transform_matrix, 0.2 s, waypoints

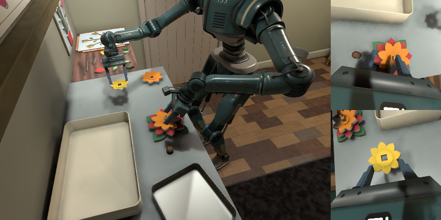R 607 -79 116, 8 57 -82, 99 -15 -1, 70. L 498 267 110, 46 -30 -84, -44 -89 7, 53. Base. Camera 737 822 702, -28 -68 -68, -90 43 -5
right matrix: 0.127 0.989 0.079 0.607 0.805 -0.150 0.574 -0.079 0.579 -0.009 -0.815 0.116; gripper: 0.070
left matrix: 0.768 -0.445 0.460 0.498 -0.338 -0.893 -0.299 0.267 0.544 0.074 -0.836 0.110; gripper: 0.053
base: 0.000 0.000 0.000

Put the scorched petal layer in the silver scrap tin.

right matrix: 0.128 0.989 0.079 0.607 0.807 -0.150 0.571 -0.079 0.576 -0.009 -0.817 0.116; gripper: 0.068
left matrix: 0.693 -0.580 0.428 0.492 -0.461 -0.813 -0.356 0.256 0.555 0.050 -0.831 0.110
